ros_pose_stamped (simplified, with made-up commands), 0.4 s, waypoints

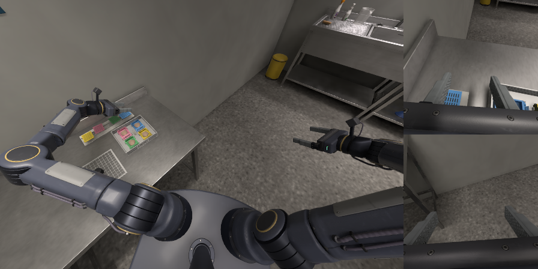R 471 -378 160, 61 55 -58, 67 -74 0, 110. L 538 568 96, 73 -38 -57, -46 -89 0, 63. Base. Camera 43 14 656, 56 11 -82, 19 -98 0
right_pose: {position: {x: 0.4706, y: -0.3778, z: 0.1600}, orientation: {x: -0.828, y: -0.319, z: -0.431, w: 0.164}}
right_gripper: {position: 0.1100}
left_pose: {position: {x: 0.5381, y: 0.5684, z: 0.0957}, orientation: {x: 0.860, y: -0.212, z: 0.450, w: 0.111}}
left_gripper: {position: 0.0630}
base: {forward: 0.0000, left: 0.0000, turn_left: 0.000}

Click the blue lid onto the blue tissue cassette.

right_pose: {position: {x: 0.4708, y: -0.3775, z: 0.1601}, orientation: {x: -0.828, y: -0.318, z: -0.431, w: 0.164}}
left_pose: {position: {x: 0.5145, y: 0.6340, z: 0.0808}, orientation: {x: 0.848, y: -0.249, z: 0.449, w: 0.130}}
